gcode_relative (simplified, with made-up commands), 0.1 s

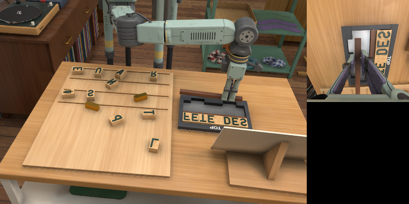R 486 523 80, 0 -1 -100, 98 18 0, 15. Base. Camera 1369 521 728, -73 -23 -64, -33 94 3

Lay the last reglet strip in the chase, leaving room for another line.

G91 G1 X-2.9 Y4.3 Z-5.0 A0.0 B-0.2 C0.5 S9.3
